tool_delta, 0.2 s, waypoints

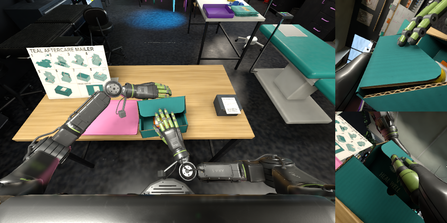R -14 554 297, -24 53 81, -32 -83 45, 29, tips 55 104 74, 27 143 97, 5 153 102, -17 143 100, -40 123 85. L -46 483 423, 38 83 41, -92 39 7, 96, tips 15 17 120, 21 -110 121, 4 -111 123, -13 -112 119, -28 -107 100. Base. Head 0 54. Camera 1430, 0 81 58, 100 0 0

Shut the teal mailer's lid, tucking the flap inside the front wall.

R502493499503501500499t500500500i500500500m500497504r500501499l499501499 L505497489485503499500t500500500i500500500m500500500r500500500l500498499 B500500500 E500500
